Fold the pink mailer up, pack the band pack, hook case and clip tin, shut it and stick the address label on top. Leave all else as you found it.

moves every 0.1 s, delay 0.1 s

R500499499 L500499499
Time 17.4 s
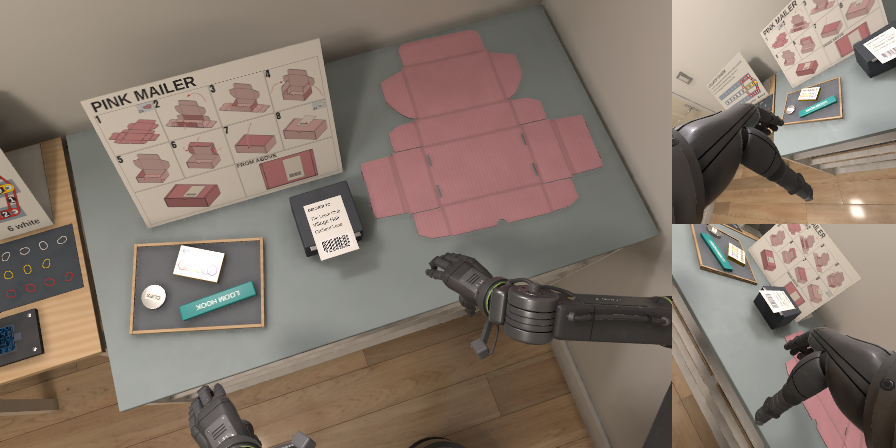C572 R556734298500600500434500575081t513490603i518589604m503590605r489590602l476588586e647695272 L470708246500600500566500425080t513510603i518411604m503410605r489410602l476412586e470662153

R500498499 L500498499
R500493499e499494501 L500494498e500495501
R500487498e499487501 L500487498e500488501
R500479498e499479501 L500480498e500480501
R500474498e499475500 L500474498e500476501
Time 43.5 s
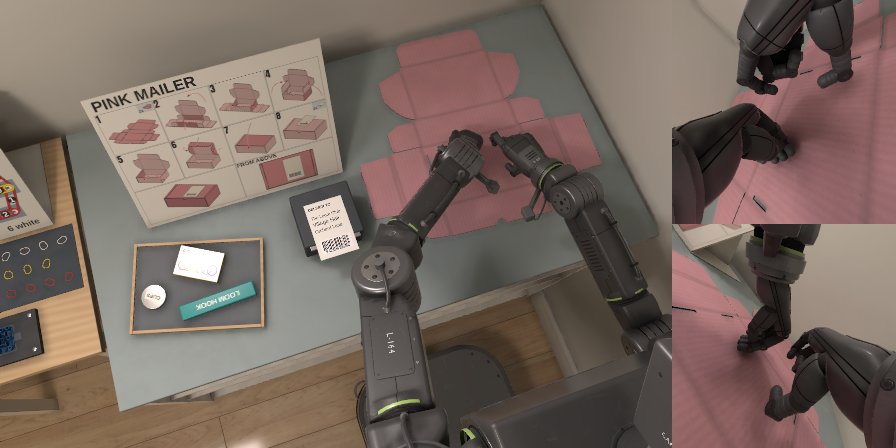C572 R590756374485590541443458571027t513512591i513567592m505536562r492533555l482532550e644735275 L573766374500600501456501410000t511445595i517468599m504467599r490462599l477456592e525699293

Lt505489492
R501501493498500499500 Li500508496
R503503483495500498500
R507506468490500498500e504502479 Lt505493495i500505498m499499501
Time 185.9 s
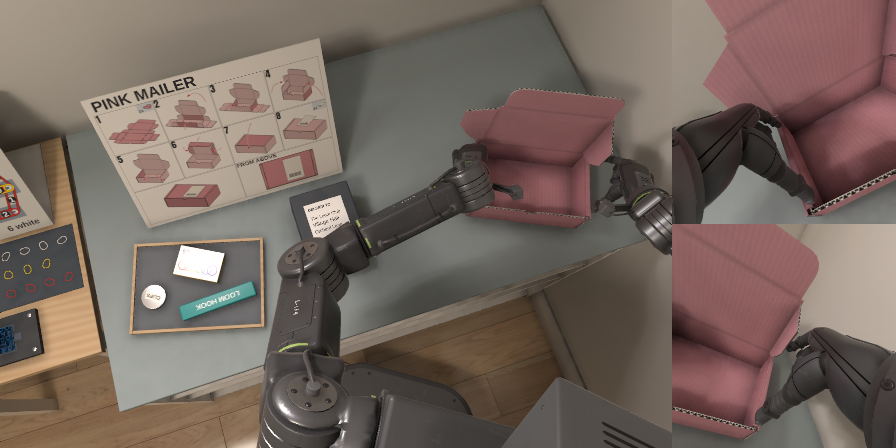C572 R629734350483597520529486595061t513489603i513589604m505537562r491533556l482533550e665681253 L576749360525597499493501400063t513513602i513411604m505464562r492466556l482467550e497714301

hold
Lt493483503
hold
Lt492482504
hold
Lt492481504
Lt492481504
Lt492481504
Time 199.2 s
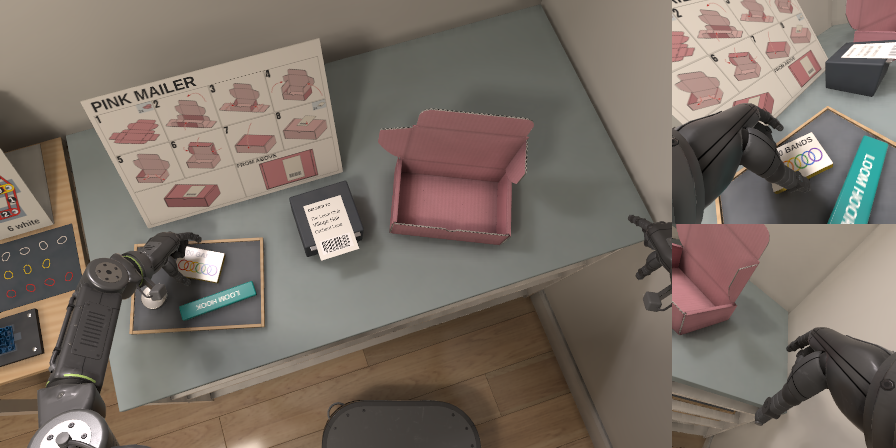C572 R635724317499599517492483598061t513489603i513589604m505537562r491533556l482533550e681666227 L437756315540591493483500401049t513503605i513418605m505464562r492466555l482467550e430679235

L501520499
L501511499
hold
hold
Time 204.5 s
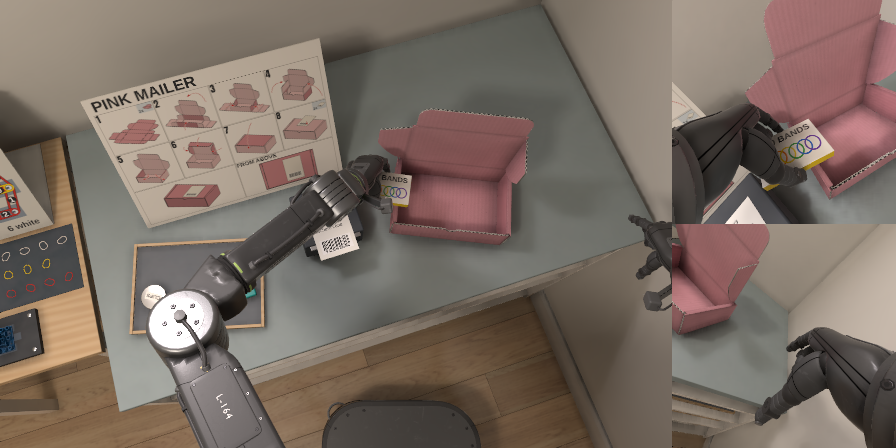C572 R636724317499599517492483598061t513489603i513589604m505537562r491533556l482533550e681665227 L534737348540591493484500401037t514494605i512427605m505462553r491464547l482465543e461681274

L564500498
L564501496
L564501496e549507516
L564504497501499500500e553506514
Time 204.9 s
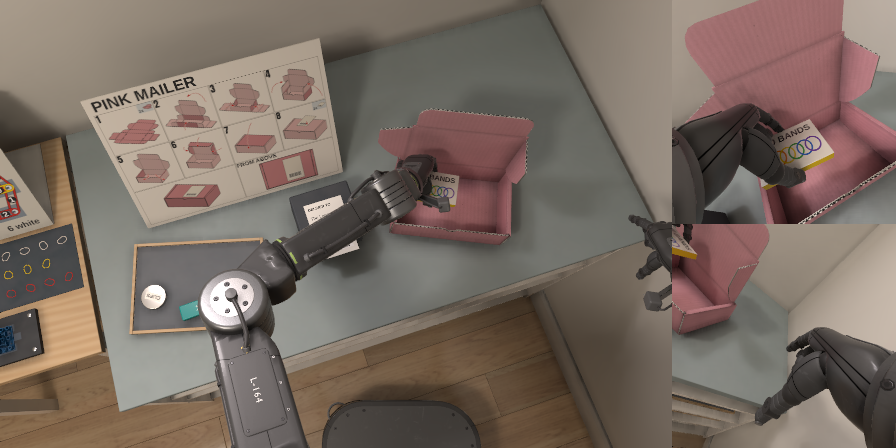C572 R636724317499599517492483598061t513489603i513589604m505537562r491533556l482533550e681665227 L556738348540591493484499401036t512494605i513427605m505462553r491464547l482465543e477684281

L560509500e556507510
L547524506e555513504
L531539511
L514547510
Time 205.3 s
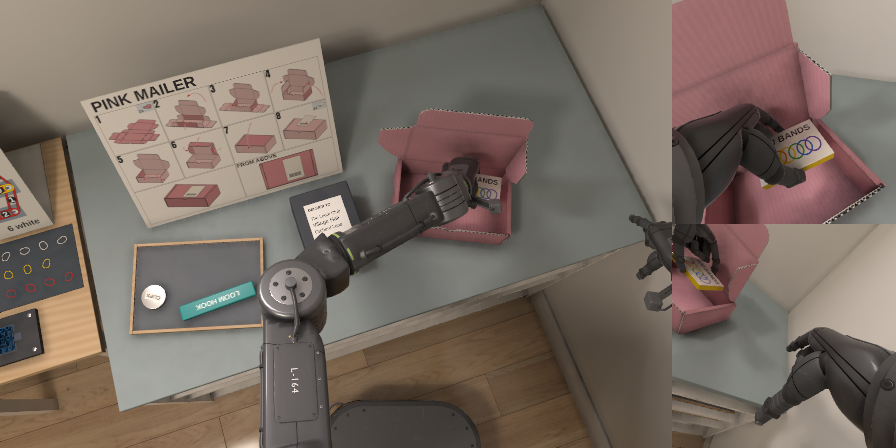C572 R636724317499599517492483598061t513489603i513589604m505537562r491533556l482533550e681665227 L574745350540591493485499401036t512494605i513427605m505462553r491464547l482465543e495688284

L504547506
L499540502
L497534500
L497524499
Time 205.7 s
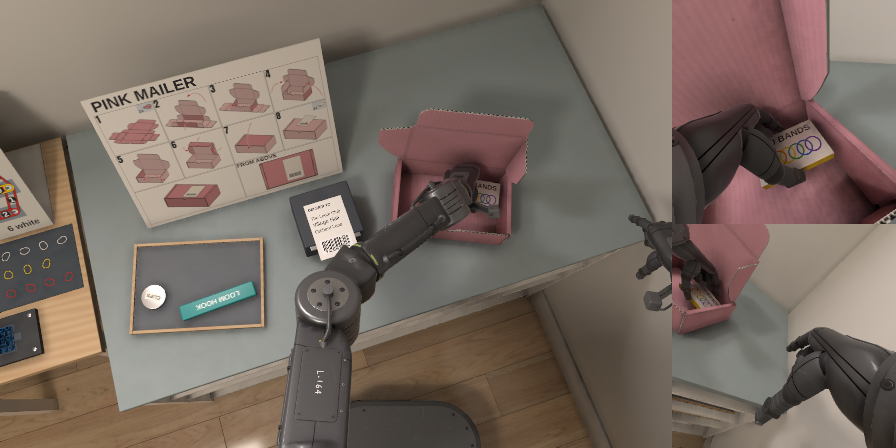C572 R636724317499599517492483598061t513489603i513589604m505537562r491533556l482533550e681665227 L576759352540591493485500401036t512494605i513427605m505462553r491464547l482465543e504695281

L498516499
L498508500
hold
hold
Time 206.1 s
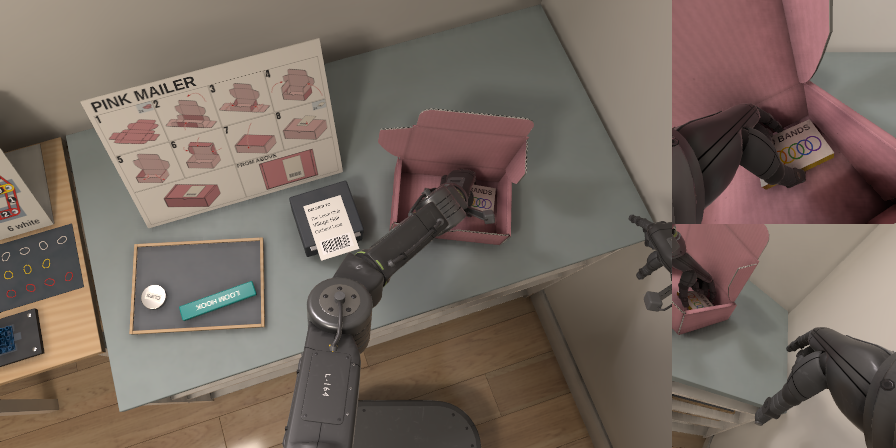C572 R636724317499599517492483598061t513489603i513589604m505537562r491533556l482533550e681665227 L575764352540591494485500401036t512494605i513427605m505462553r491464547l482465543e507697279

hold
Lt502485499
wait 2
L498499498
hold
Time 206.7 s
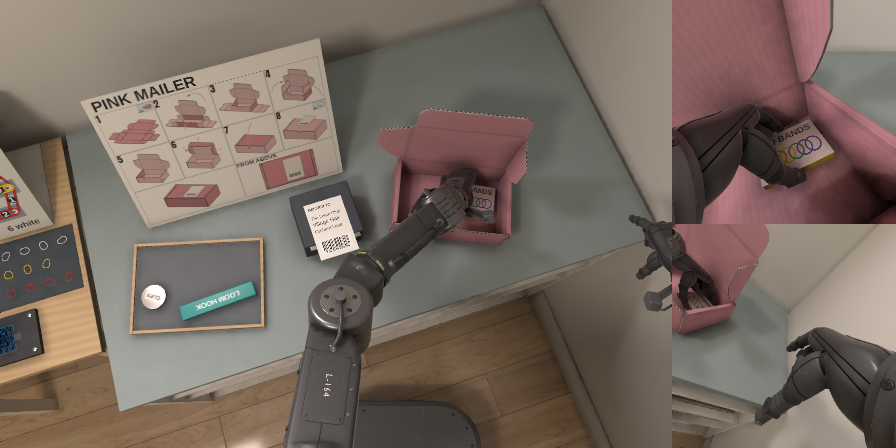C572 R636724317499599517492483598061t513489603i513589604m505537562r491533556l482533550e681665227 L575764353540591494485500401037t513494605i513427605m505462553r491464547l482465543e507697279

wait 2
Lt500489500i500511500
Lt500496500i500504500
Lt500501500i500499500
Lt500501500i500499500
Lt500502500i500498500
Lt500502500i500498500
Lt500503500i500497500
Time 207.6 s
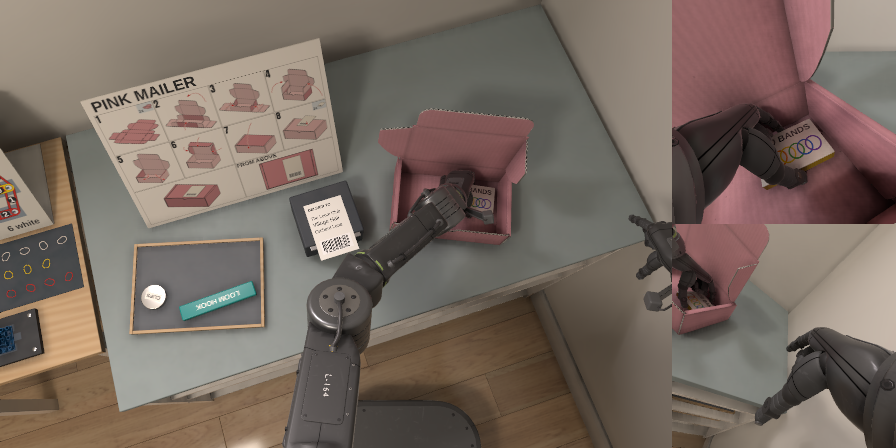C572 R636724317499599517492483598061t513489603i513589604m505537562r491533556l482533550e681665227 L575764352540591494485500401043t513498605i513423605m505462553r491464547l482465543e507697279

Lm500500501r500501501l500500501
Lm500501505r501502503l500501503
Lm500500505r500501505
L499498498t499500500m500500505r500501503l501501504
L499492498m500500505r500500502l500500503
L499483498r500500502
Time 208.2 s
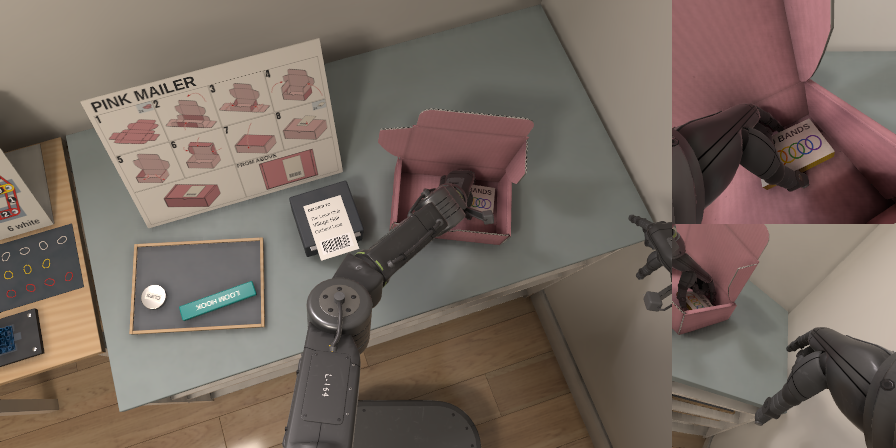C572 R636724317498599517492483598061t513489603i513589604m505537562r491533556l482533550e681665227 L575764352540591494485500401044t513499605i513422605m505463558r491466551l482466547e506697280

L499471498m500500503e485486508
L498459497r500500502l500500501e479480511
L496448492m500500501r500500502
L490443487
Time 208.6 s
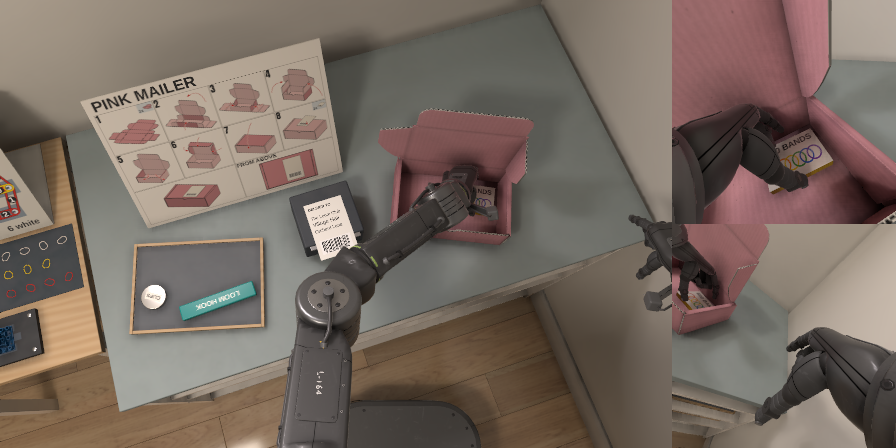C572 R636724317498599517492483598061t513489603i513589604m505537562r491533556l482533550e681666227 L575754352540592494485500401044t512499605i513422605m505463562r492466553l481466549e499691283

L473452486499497500500r500500502l501500501
L453466489499495500500
L438482494498493499500e444489492
L432491499499492499500l500501500e446491488
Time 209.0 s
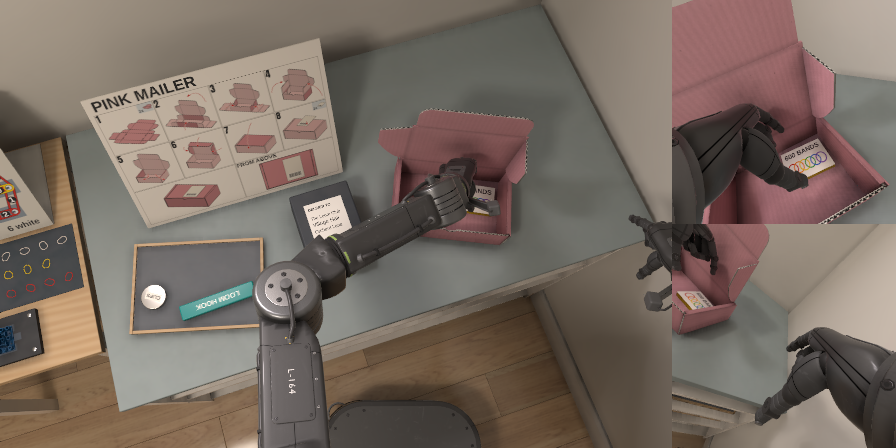C572 R636724317498599517492483598061t513489603i513589604m505537562r491533556l482533550e681666227 L565739348540592496489500401044t512499605i513422605m505463562r492466555l482466550e482686282

L430496501498492499500l500501500
L430498500498492500500
L430499497498492500500
L430499493499492500500e454492476
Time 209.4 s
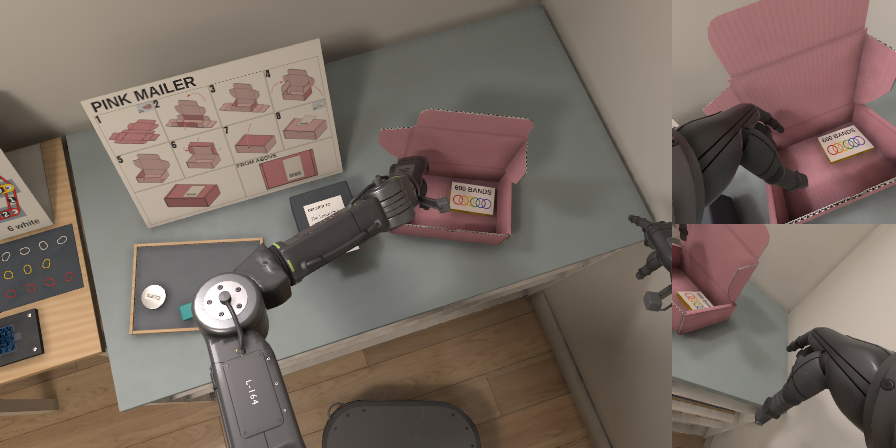C572 R636724317498599517492483598061t513489603i513589604m505537562r491533556l482533550e681665227 L542737348541591498499499400044t512499605i513422605m505463562r492466556l482467550e464684276

L431499486499492500500
L433499479499493500500
L436499471499493500500
L439499466499494500500
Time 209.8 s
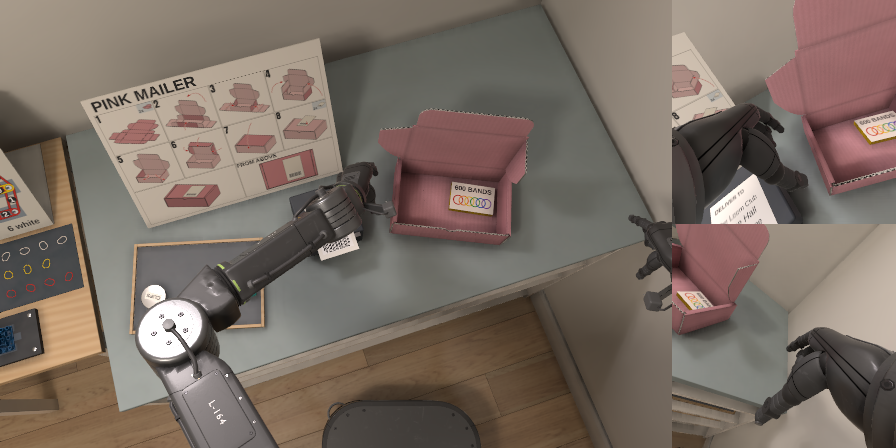C572 R636724317498599517492483598061t513489603i513589604m505537562r491533556l482533550e681665227 L519737343541591502509498400044t512499605i513422605m505463562r492466556l482467550e448681264

L441500463499494500500
L442500461498494500500
L442500461498494500500
L442500461499494500500
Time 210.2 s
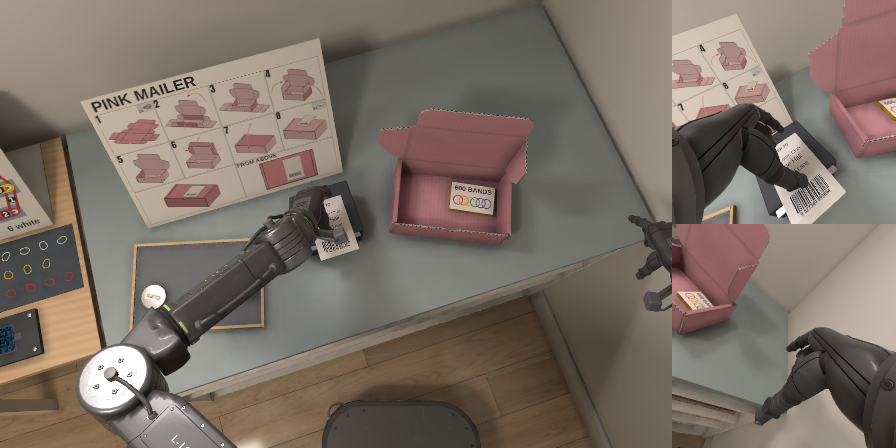C572 R636724317498599517492483598061t513489603i513589604m505537562r491533556l482533550e681665227 L498737331541591504516497401044t512499605i513422605m505463562r492466556l482467550e435677247

L441500462499494500500
L441501461499494500500
L441501461498494500500
L442500461499493500500
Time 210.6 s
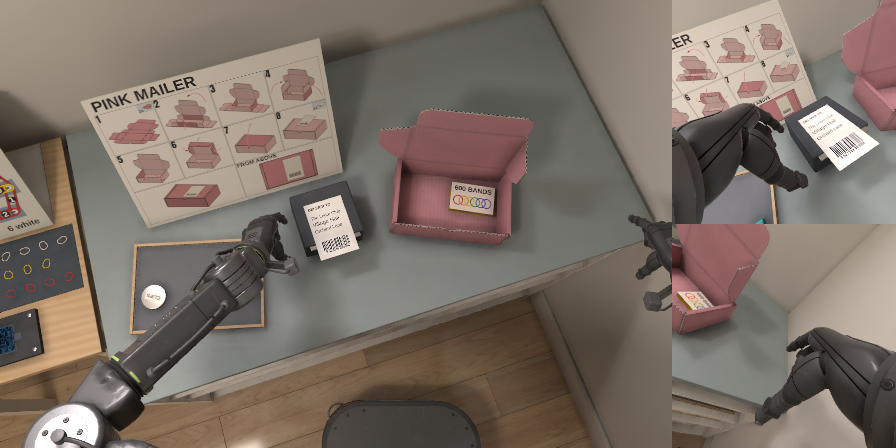C572 R636724317499599517492483598061t513489603i513589604m505537562r491533556l482533550e681666227 L478737317541591507524497403044t512499605i513422605m505463562r492466556l482467550e426670229

L442500461499493500500
L443502462499494500500
L445509463499494500500
L450518467499495500500
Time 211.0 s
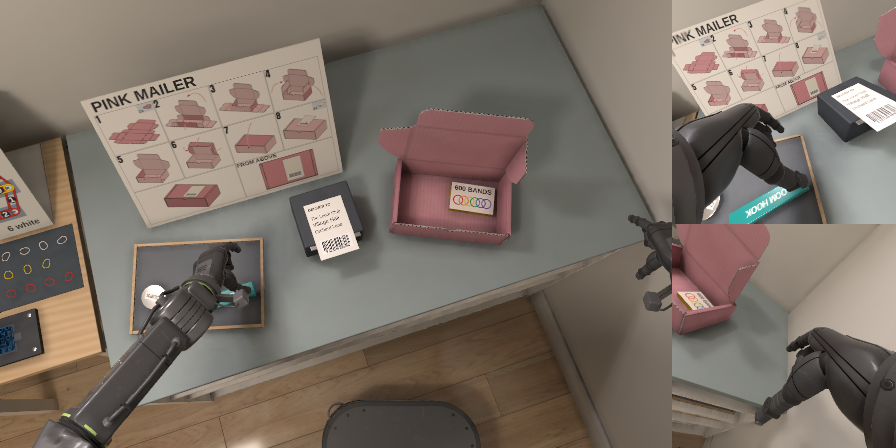C572 R636724317499599517492483598061t513489603i513589604m505537562r491533556l482533550e681666227 L459737304540591509531496405044t512499605i513422605m505463562r492466556l482467550e424661214

L466528477499496500500
L482533488
L495526495
L499514498
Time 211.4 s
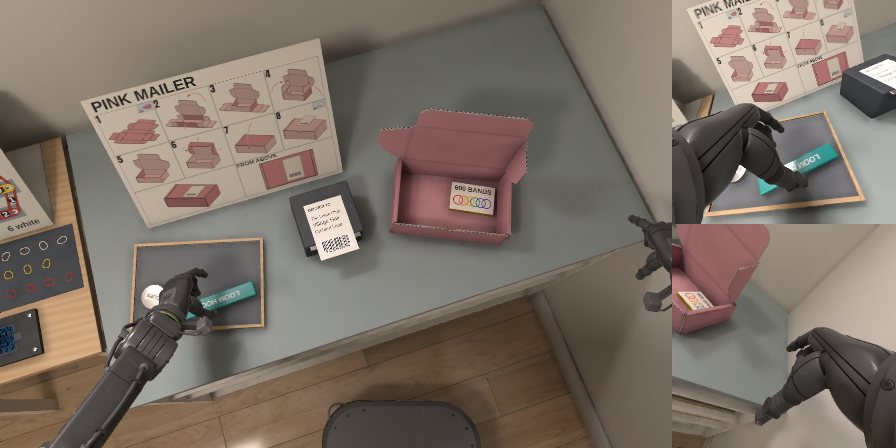C572 R635724317499599517492483598061t513489603i513589604m505537562r491533556l482533550e681666227 L448747297540591510535495407044t512499605i513422605m505463562r492466556l482467550e424662213

hold
hold
hold
hold
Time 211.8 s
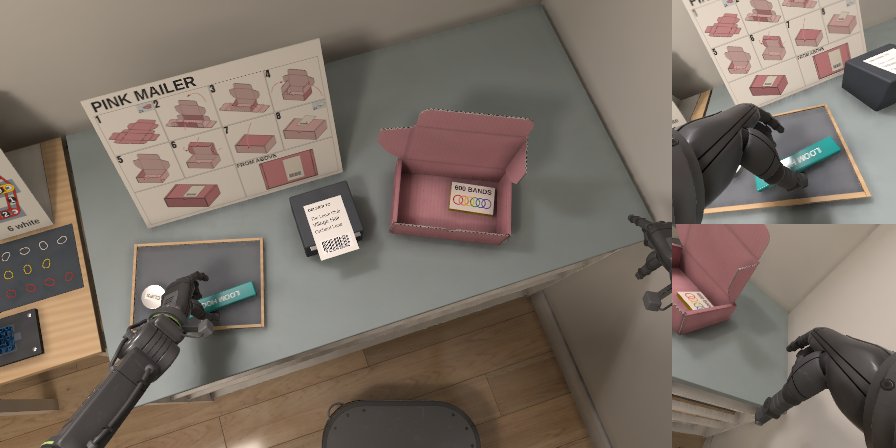C572 R635724317499599517492483598061t513489603i513589604m505537562r491533556l482533550e681666227 L447749296540591510535495407044t512499605i513422605m505463562r492466556l482467550e424662213

hold
L501500500
hold
L501499500
hold
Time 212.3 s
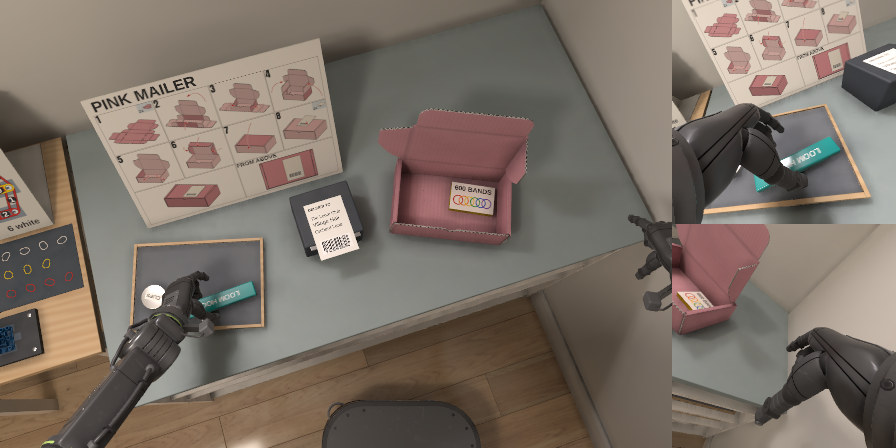C572 R635724317499599517492483598061t513489603i513589604m505537562r491533556l482533550e681666227 L448749297540591510535495407044t512499605i513422605m505463562r492466556l482467550e424662213

hold
hold
L500506500t500498500i500503500
L500512500t500492500i500508500
L499516500t500494500i500502500
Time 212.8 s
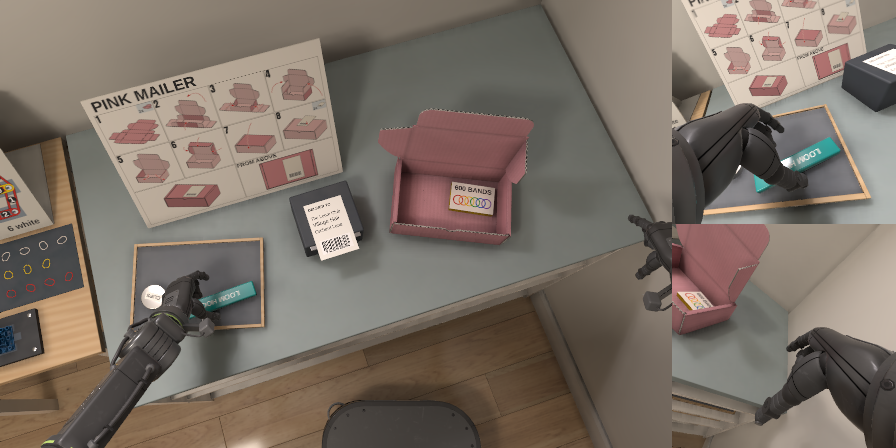C572 R636724317499599517492483598061t513489603i513589604m505537562r491533556l482533550e681666227 L448750297540591510535495407042t512499605i513423605m505463562r492466556l482467550e424663214

L500517500t500495500i500505500r500500499
L499517500t500501500i500502500r500501500
L500517499t500497500i500504500r500501500
L500517499i500505500r500500501
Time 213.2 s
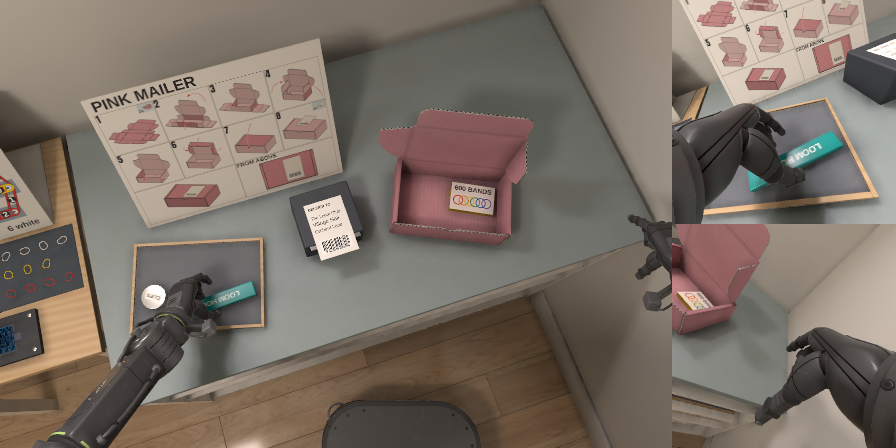C572 R635724317499599517492483598061t513489603i513589604m505537562r491533556l482533550e681666227 L447756297540591510535495407035t512494605i513429605m505463562r492467555l482467550e424666217

L500516499r500499500
L500514499t500497500
L500510499t500496500i500504500
L500506498t501490499i501510499m500500498r500500498l500500499
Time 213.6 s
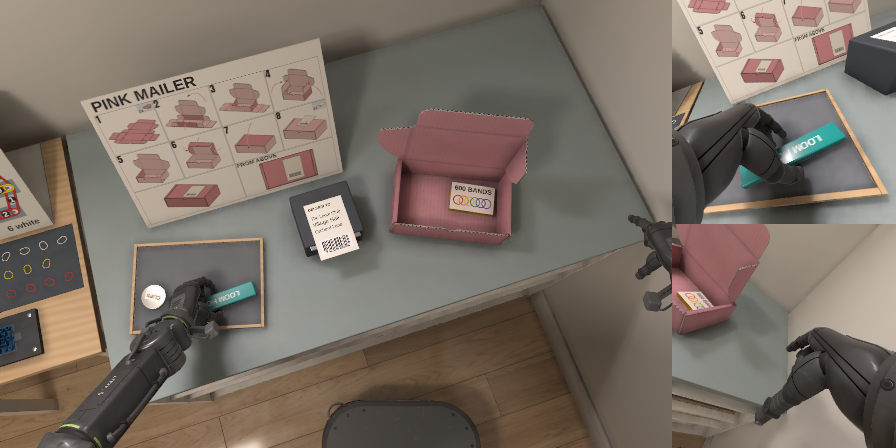C572 R635724317499599517492483598061t513489603i513589604m505537562r491533556l482533550e681666227 L447761297540591510535495407029t512490605i513433605m505463562r492466556l482467550e425669219

L501502499t501500500i500501500m500500501r500501500l500500501
Lt500501500i500497500m500500501
Lm500500501r500500501l500500501
hold
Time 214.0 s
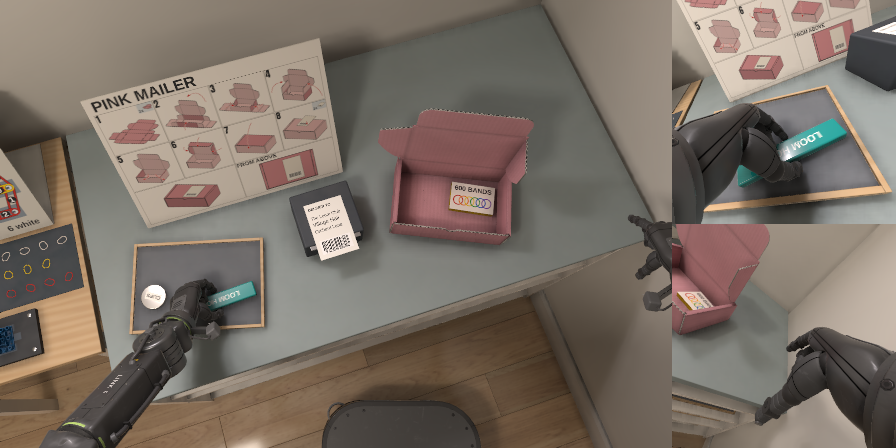C572 R635724317499599517492483598061t513489603i513589604m505537562r491533556l482533550e681666227 L447762297540591510535495407025t513487604i513435605m505463563r492467555l482467550e425669220

Lt500497500i500503500
Lt500491500i500509500
Lt500488500i500512500
Lt500496499i500503499
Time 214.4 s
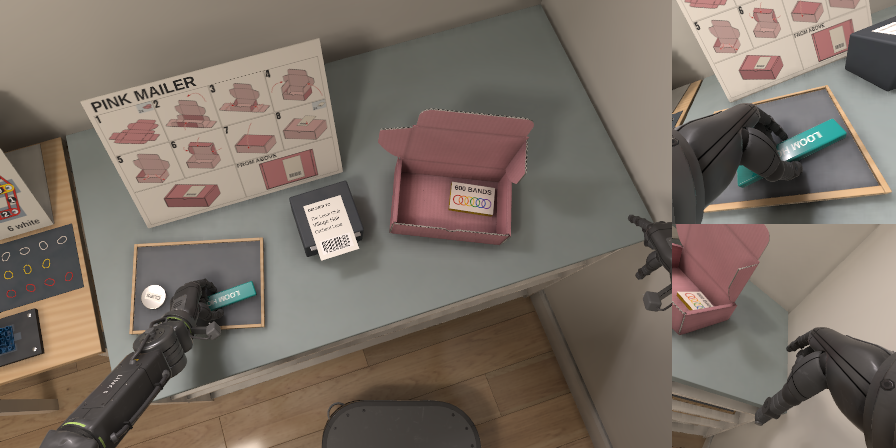C572 R635724317499599517492483598061t513489603i513589604m505537562r491533556l482533550e681666227 L447762297540591510535495407016t513481605i513441606m505463562r492466556l482467550e425669220

Lt501492498i501507498m500500498r500500498l501500498
Lt501487496i502513496m500500497
Lt501485497i502514497r500500497
Lm500500497l501500498
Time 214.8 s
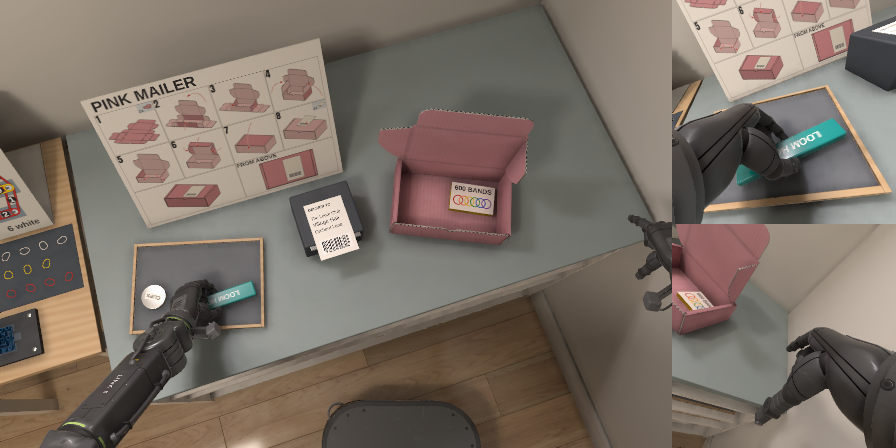C572 R635724317499599517492483598061t513489603i513589604m505537562r491533556l482533550e681666227 L447762297540591510535495407014t513479604i513442605m505463560r492466554l482467549e425669220

Lm500500497r500500498
Li501514496r500500498l501500498
Lm500500497r500500498l500500498
L500498499
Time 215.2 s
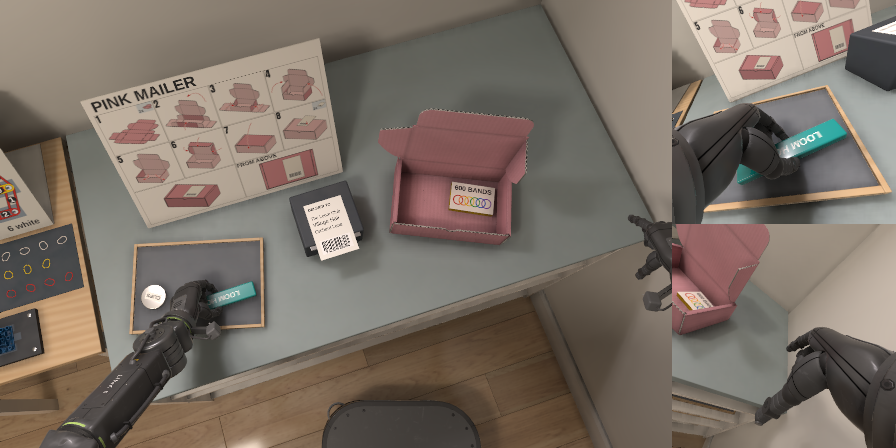C572 R635724317499599517492483598061t513489603i513589604m505537562r491533556l482533550e681666227 L447762297540591510535495407014t513479604i513442605m505463557r492466551l483467546e425669220

L500496499m500500498r500500498l500500498
L500491499m500500498r500500498
L500485499
L500474499
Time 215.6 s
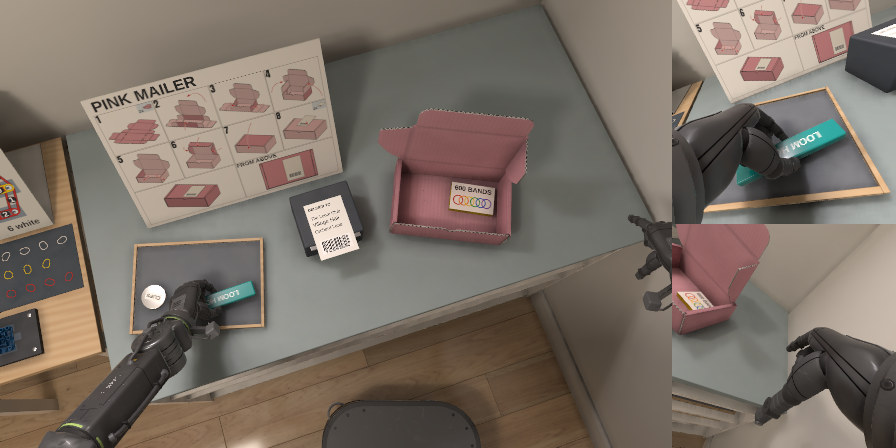C572 R635724317499599517492483598061t513489603i513589604m505537562r491533556l482533550e681666227 L447760297540591510535495407014t513479604i513442605m505463554r492467549l482467545e424668219

L500468499m500499499r500499499l500499499
L501474498
hold
L501495499
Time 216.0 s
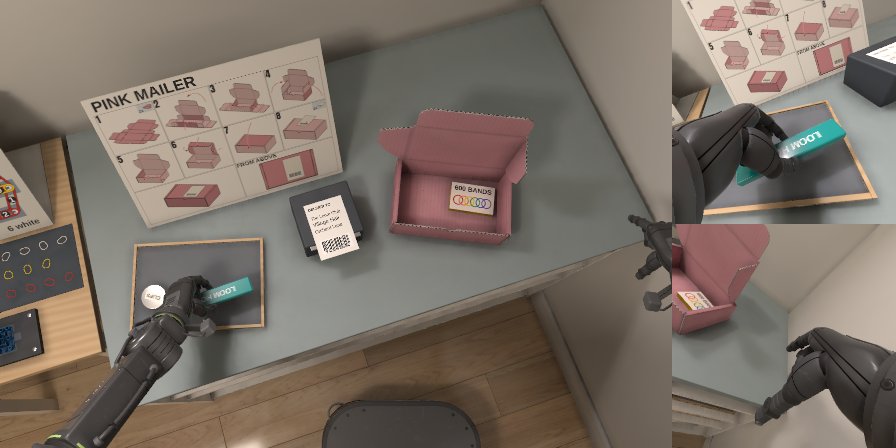C572 R636724317499599517492483598061t513489603i513589604m505537562r491533556l482533550e681666227 L447751297540591510535495407014t513479604i513442605m505462553r492466548l482466544e424663215

Lr499499499l500499499
hold
hold
L500488499
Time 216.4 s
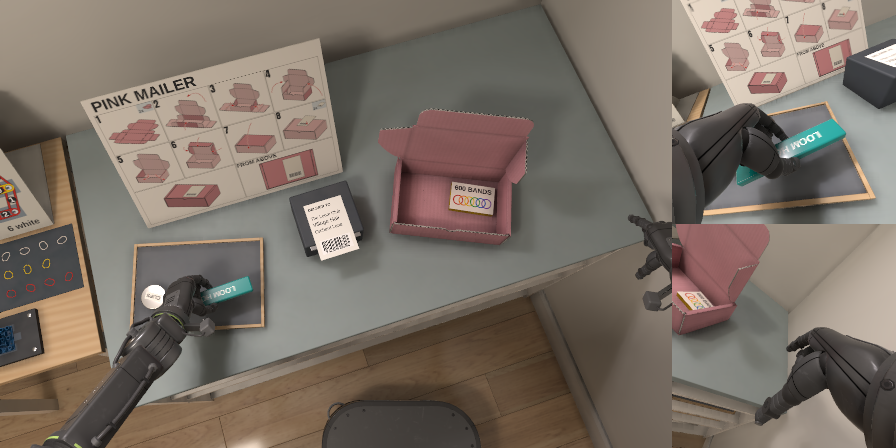C572 R635724317499599517492483598061t513489603i513589604m505537562r491533556l482533550e681666227 L447751297540591510535495407014t513479604i513442605m505462553r491465547l482465543e424663215

L502477500
L511465506500501500500r500499499
L523461513500503500500
L538469523499505500500
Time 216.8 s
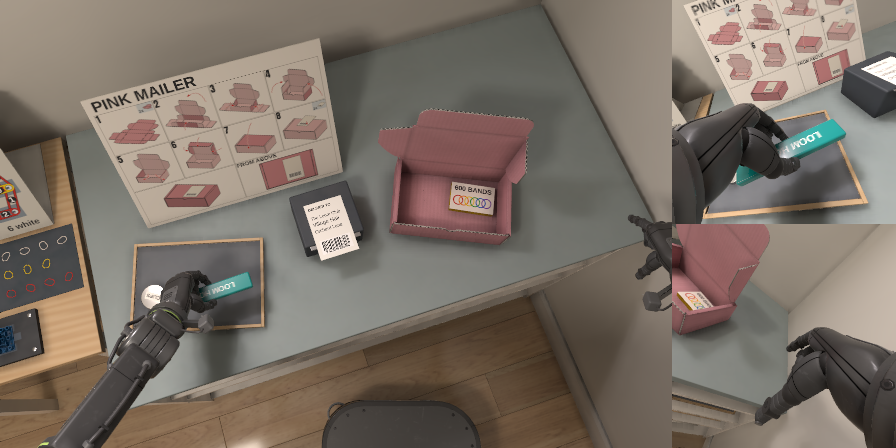C572 R635724317499599517492483598061t513489603i513589604m505537562r491533556l482533550e681666227 L450741299540591509534495406014t513479604i513442605m505462553r491464547l482465543e424661212

L548481530499506500500
L555492534499507500500
L556497535499507500500
L556499535499507499500
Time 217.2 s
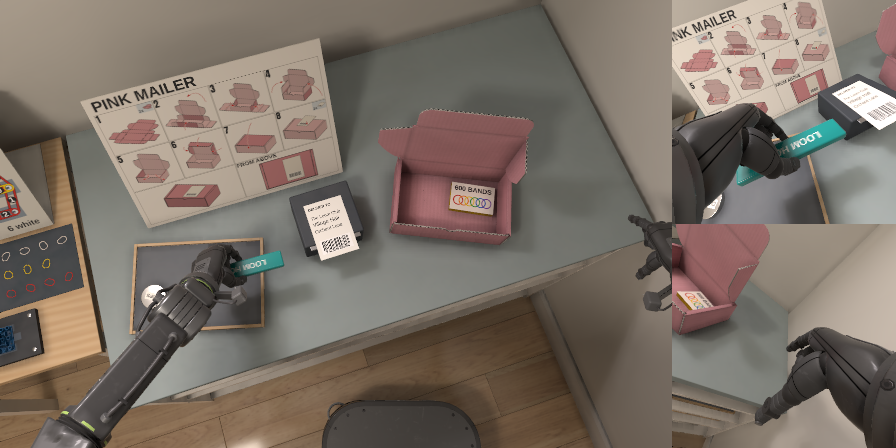C572 R635724317499599517492483598061t513489603i513589604m505537562r491533556l482533550e681666227 L468737311540591505527493404014t513479604i513442605m505462553r491464547l482465543e425667223

L556499535499506499500
L556499534499506500500e520522551
L556498535500506500500
L556499535500507500500
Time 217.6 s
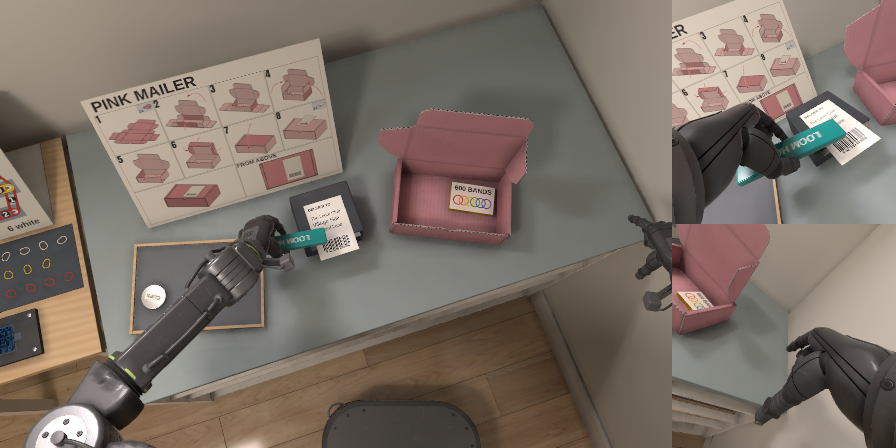C572 R635724317499599517492483598061t513489603i513589604m505537562r491533556l482533550e681666227 L487737323541591500520491402014t513479604i513442605m505462553r491464547l482465543e431675241

L556499535500507500500
L556499535500507500500
L556498535500506500500
L557499533499506500500
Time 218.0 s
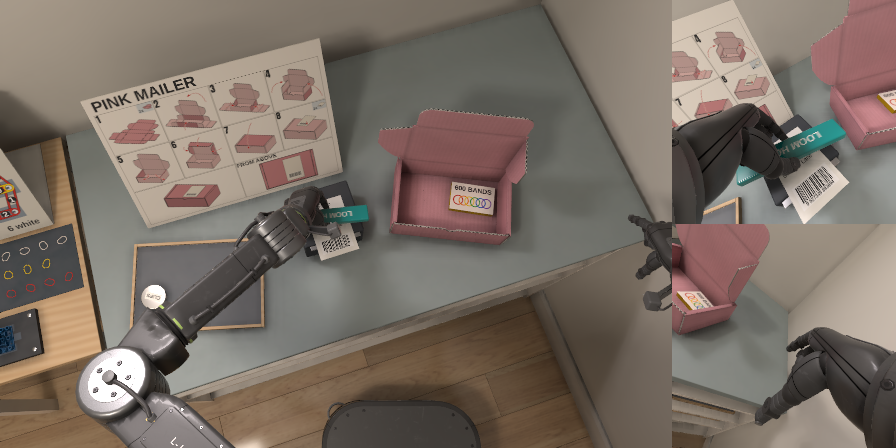C572 R636724317499599517492483598061t513489603i513589604m505537562r491533556l482533550e681666227 L506737336541591495511490401014t513479604i513442605m505462553r491464547l482465543e442681257

L558499531499507500500e546507543
L560500524499508500500e547505539
L562500517500508500500e547504534
L564501506500509500500e544504527
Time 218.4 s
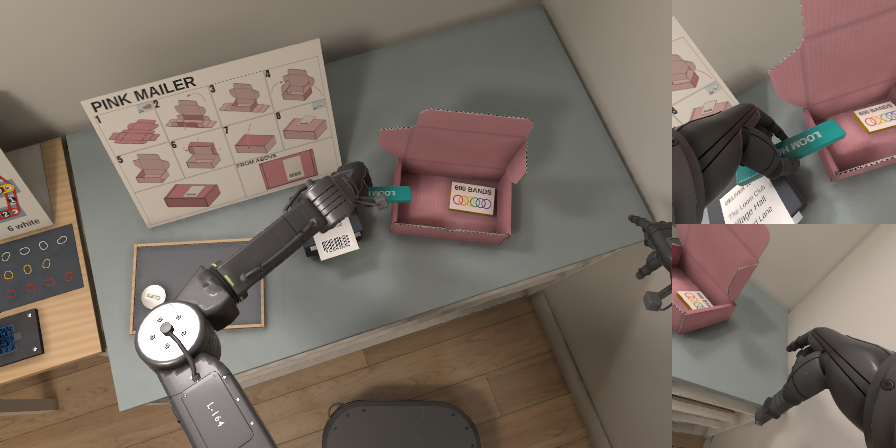C572 R636724317499599517492483598061t513489603i513589604m505537562r491533556l482533550e681666227 L526737346540591490502488401014t513479604i513442605m505462553r491464547l482465543e458683272

L565501497499510499500
L564504490499510499500
L561509487499510499500
L548524488499508500500
